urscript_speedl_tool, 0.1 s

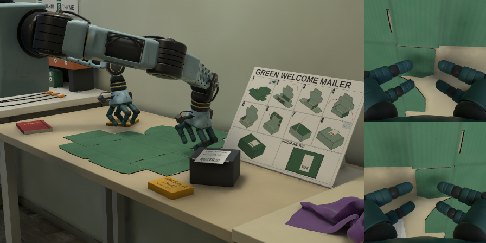R 33 499 1732, -14 98 15, -64 -21 74, 34, tips 19 -25 110, 19 25 109, -19 25 109, -19 -25 109. L -212 500 2012, 14 98 -16, -64 21 74, 34, tips 19 25 110, 19 -25 110, -19 -25 110, -19 25 109. Base. Camera 524, 0 23 97, 100 1 0

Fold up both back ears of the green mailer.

speedl(in_tool([0.005, -0.014, 0.061, 0.00, 0.00, 0.00]), a=5) # right
rq_move(177) # right
set_thumb([0.000, 0.000, 0.000]) # right
set_index([0.000, 0.000, 0.000]) # right
set_middle([0.000, 0.000, 0.000]) # right
set_ring([0.000, 0.000, 0.000]) # right
speedl(in_tool([0.001, 0.012, 0.065, 0.00, 0.00, 0.00]), a=5) # left
rq_move(177) # left
set_thumb([0.000, 0.000, 0.000]) # left
set_index([0.000, 0.000, 0.000]) # left
set_middle([0.000, 0.000, 0.000]) # left
set_ring([0.000, 0.000, 0.000]) # left
set_base([0.000, 0.000, 0.00])
